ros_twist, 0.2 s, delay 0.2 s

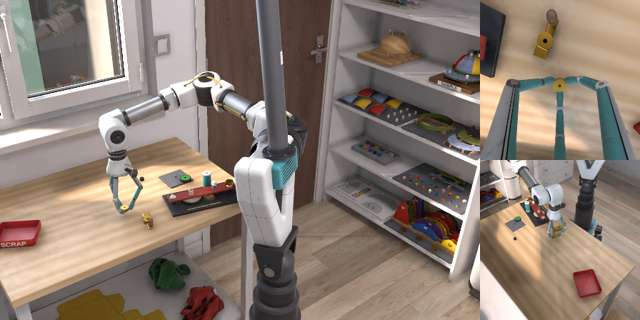R 597 -73 814, -1 0 -100, 73 68 -1, 23, tips 0 -19 199, 15 9 199, -16 9 200. Base. Camera -387 1154 1854, 36 -80 -49, -91 -41 1

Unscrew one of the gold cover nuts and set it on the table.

twist: {linear: {x: 0.001, y: -0.002, z: -0.016}, angular: {x: 0.00, y: 0.00, z: 0.00}}
gripper: {position: 0.009}
thumb: {thumb_x: 0.000, thumb_y: 0.000, thumb_z: 0.000}
index: {index_x: 0.000, index_y: 0.000, index_z: 0.000}
middle: {middle_x: 0.000, middle_y: 0.000, middle_z: 0.000}
cmd_vel: {linear: {x: 0.000, y: 0.000}, angular: {z: 0.00}}
